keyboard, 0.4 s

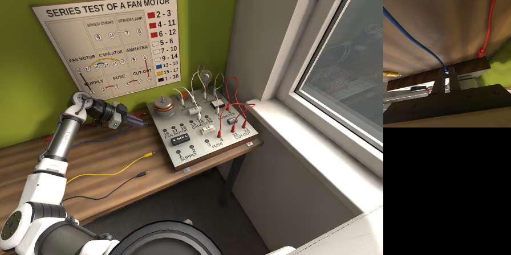R -220 527 508, 69 68 24, -32 -1 95, 11. Base. Camera 566, 0 74 68, 100 0 0

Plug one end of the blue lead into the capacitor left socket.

> d30 r34 s1 k1 e26 j15 x11
